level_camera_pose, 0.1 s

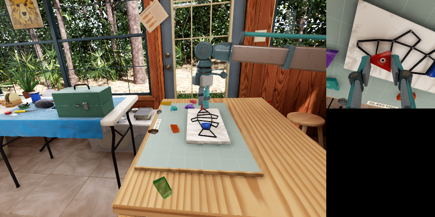R 164 270 743, 0 100 -1, 25 -1 -97, 33. Base. Camera 346, -2 36 93, 100 6 0
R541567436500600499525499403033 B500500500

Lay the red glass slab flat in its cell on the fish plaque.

R542569442500600500504500400026
